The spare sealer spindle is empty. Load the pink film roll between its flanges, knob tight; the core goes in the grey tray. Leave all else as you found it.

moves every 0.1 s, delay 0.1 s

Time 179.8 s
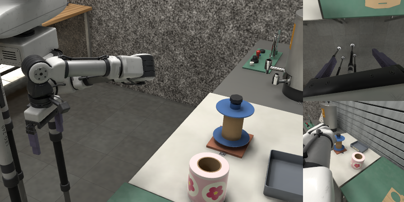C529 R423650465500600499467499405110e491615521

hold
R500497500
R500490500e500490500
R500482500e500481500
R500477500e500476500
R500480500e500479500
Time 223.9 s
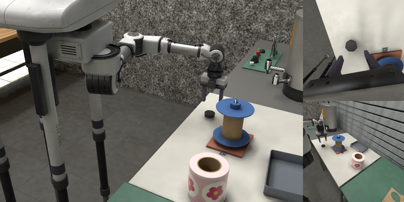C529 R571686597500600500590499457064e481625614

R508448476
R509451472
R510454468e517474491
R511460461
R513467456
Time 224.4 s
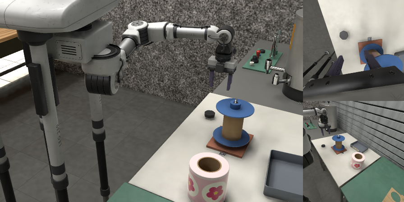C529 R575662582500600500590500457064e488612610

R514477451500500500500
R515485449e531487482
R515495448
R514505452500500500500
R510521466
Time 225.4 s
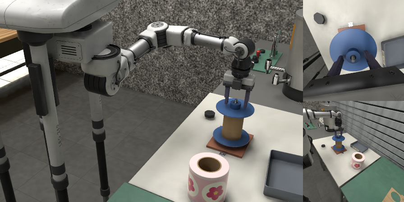C529 R584669552500600500590500457064e507614601

hold
R500500500500500500460
R500500500500500500460
R500500500500500500460
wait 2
R500500500500500500460
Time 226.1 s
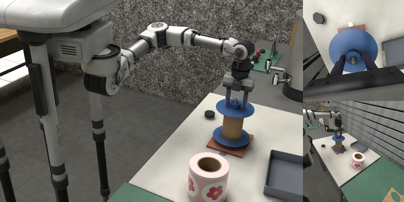C529 R584669552500600500590500457042e507614601

R500500500500500500460
R500500500500500500490
R500500500500500500490
R500500500500500500490
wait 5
R500487500
R500473500
R500459500
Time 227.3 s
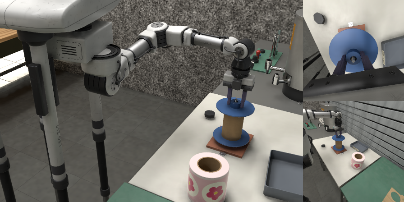C529 R584664552500600500590500457042e507612601

R499455499e500477494
R493457494e497476495
R484465487e494479497
R471479477e490486502
R461491470e488491505
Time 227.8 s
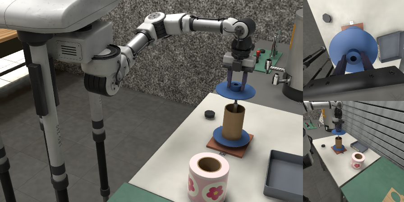C529 R578646547501600500590499457042e504602600

R455502465e489495505
R455510465e491498504
R461523469e495504504
R468535475e499510504
R474547480
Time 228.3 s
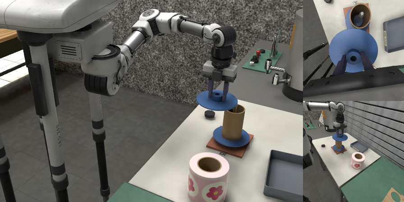C529 R558654531501600500590499457042e500602602

R479552484
R482554486
R484554487e508523501
R486554489e509522499
R489554491e509525499
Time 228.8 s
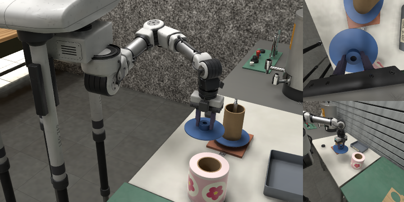C529 R549682524500600500590500457042e504614603

R493554494e509526498
R495551496e507526499
R498539499e506520497
R499526500e503514499
R500514500e501508500
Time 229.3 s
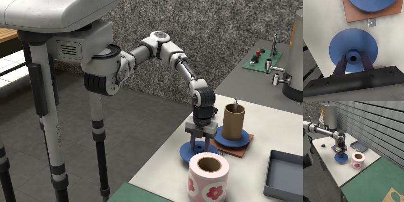C529 R547704523500600500590500457042e507625602

R500507500500500500521e500504501
Re501501499
hold
hold
hold
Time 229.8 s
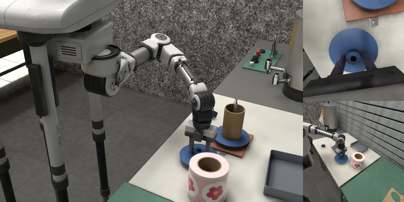C529 R547706523500600500590500457063e508626602

hold
hold
hold
R500488500
R501473501
R505458504
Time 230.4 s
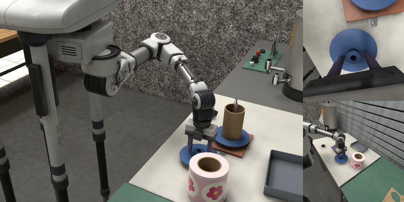C529 R547701523500600500590500457063e507624602

R509451508500500500540e491473503
R515448512500500501540e491471502
R518449514500500501540e491475502
R520450515500500500540e492477500
R521451516500500500536e493478499
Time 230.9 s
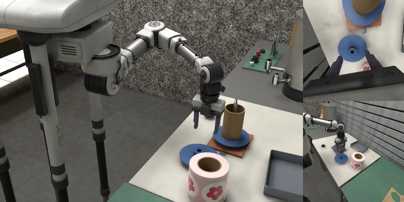C529 R554676528500600500590500456082e502611603

R523452518
R525455520
R531465524
R537477529
R542491533e508499495
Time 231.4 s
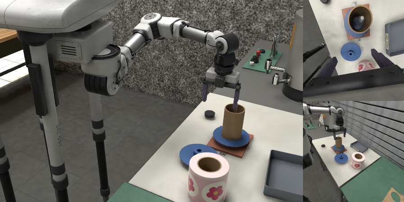C529 R568656539500600500590500456104e502605602

R542503533
R535519528
R526534521
R515545512e505521502
R506548504
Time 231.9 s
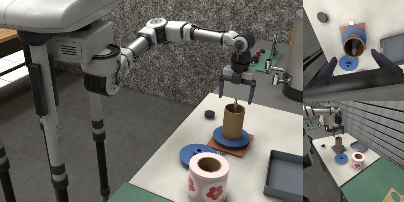C529 R584666552499600499590501457104e507611601

R501539500
R500527499
R500513500
hold
hold
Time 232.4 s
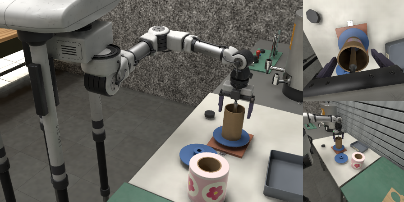C529 R584678552500600500590500457104e507617601

R500500500500500499460
R500500500500500500460
R500500500500500500460
R500500500500500500460
R500500500500500500460
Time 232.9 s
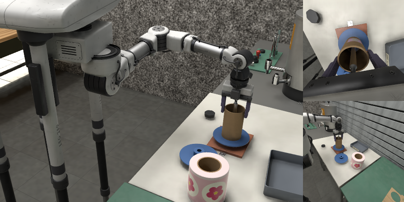C529 R584678552500600500590500457080e507617602

R500500500500500500490
R500500500500500500490
R500500500500500500490
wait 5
R500487500
R500471500e499484498
R500454500e497474497
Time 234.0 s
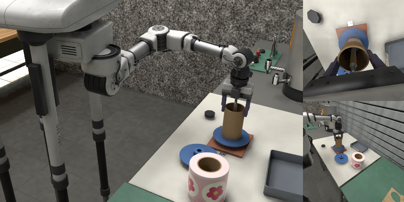C529 R584673552500600500590500457079e507615601

R500445500e498472495
R501441501e498473494
R501441501e499472492
R501441500e500472490
R501443498e502473488
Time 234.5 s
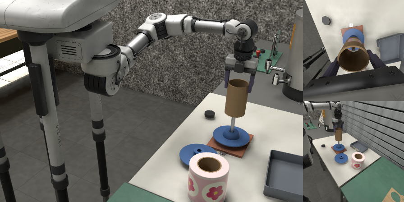C529 R584644552500600500590500456079e506601598

R506452492e507477485
R512464483
R520483469
R527500458
R530516454
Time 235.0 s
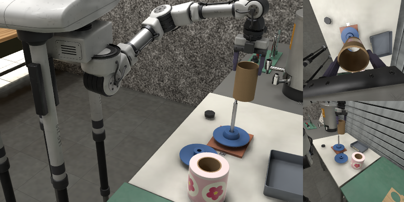C529 R591630541499600500590500456079e516594587

R529524455e532508468
R527531457
R526534459
R525536460500500499500
R525536460
